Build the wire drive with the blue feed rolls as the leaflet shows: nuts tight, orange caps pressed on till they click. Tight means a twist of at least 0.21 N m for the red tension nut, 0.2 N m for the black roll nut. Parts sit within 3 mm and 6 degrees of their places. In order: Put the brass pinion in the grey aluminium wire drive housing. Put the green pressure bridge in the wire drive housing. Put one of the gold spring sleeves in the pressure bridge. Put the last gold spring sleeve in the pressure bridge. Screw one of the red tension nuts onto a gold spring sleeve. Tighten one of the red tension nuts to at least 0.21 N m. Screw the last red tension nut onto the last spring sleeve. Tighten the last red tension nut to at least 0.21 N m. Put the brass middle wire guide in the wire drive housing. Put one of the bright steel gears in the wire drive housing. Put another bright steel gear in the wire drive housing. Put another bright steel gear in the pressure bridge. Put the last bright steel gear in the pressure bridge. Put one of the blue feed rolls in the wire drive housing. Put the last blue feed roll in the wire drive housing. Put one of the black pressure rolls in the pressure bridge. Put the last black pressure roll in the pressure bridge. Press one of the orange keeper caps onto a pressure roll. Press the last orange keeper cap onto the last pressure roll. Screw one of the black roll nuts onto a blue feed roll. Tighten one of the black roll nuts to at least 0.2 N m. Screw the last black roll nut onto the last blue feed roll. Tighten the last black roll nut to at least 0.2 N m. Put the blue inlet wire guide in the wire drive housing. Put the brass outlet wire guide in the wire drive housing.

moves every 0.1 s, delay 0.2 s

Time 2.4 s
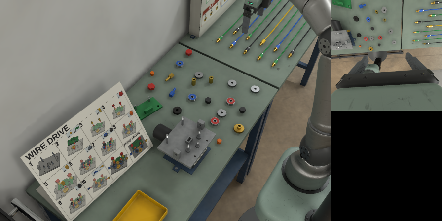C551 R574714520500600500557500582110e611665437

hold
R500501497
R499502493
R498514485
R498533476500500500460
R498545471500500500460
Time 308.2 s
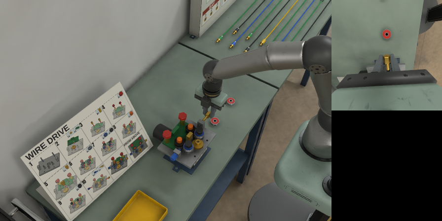C551 R537784471500600500581500441020e600672433

R500500500500499500500
R499500499
R498500497
R497500496
R497499495
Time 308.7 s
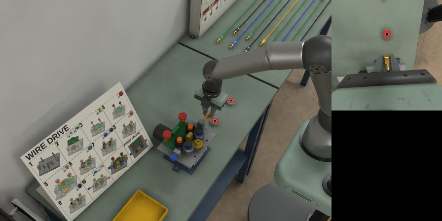C551 R537784471500600500582500442020e600672433

R497499495
R497500496
R497500496
R497500496
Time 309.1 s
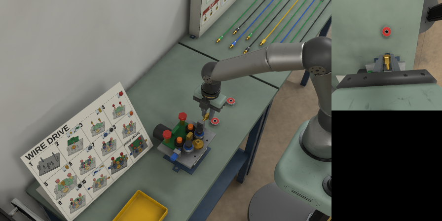C551 R536784469500600500582500442020e599672433

R496500495
R496500495
R497500495
R497500496
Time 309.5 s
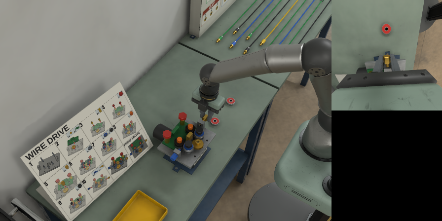C551 R534784467500600500582500442020e599673432

R497500496
R497500496
R497500496
R498500497
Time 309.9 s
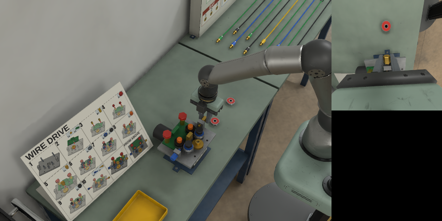C551 R533784465500600500582500442020e598673431

hold
hold
R499500499500500500510
R500500500500500500505
hold
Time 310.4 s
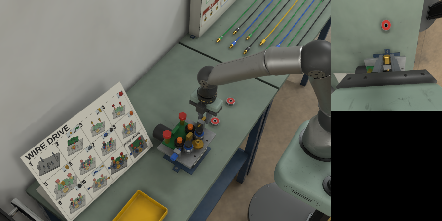C551 R532784464500600500581500442020e598673430

hold
hold
hold
hold
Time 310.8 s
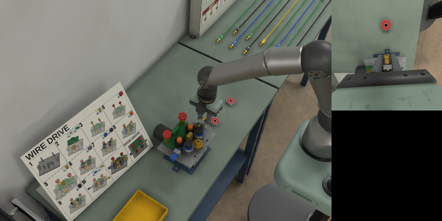C551 R532784464500600500581500442025e598673430

hold
R500488500e506497498
R500477500
R504472499
R508470500500500500540
R514462500500500500540
